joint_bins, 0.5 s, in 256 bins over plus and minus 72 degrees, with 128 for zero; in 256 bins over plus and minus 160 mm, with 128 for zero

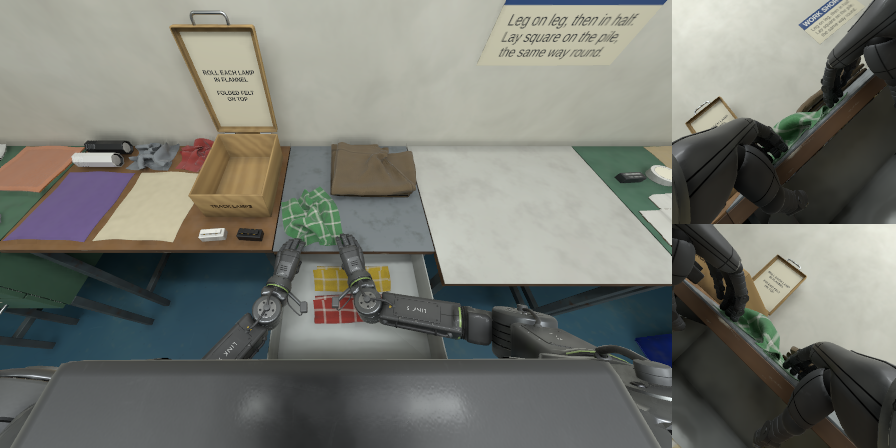R joints 22 31 -83 100 -60 -58 102, 440 -19 761, 64 18 -75, 72 20 67, 76, tips 12 -4 105, 18 84 105, 3 84 105, -11 83 102, -23 83 88. L joints -17 23 -30 106 -86 -21 99, 430 107 768, 69 -16 -71, -69 17 -71, 50, tips 13 -8 104, 17 -71 105, 3 -71 105, -10 -70 102, -23 -72 92. Torso joints 730. Base. Head 0 56. Camera 122 0 1388, 56 0 -83, 0 -100 0

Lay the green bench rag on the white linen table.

124 130 128 132 125 123 128 232 128 128 128 127 127 129 129 127 128 128 128 128 128 128 128 125 128 129 130 126 125 130 151 128 128 128 129 129 128 129 129 128 128 128 128 128 128 128 128 128 128 128 128 128
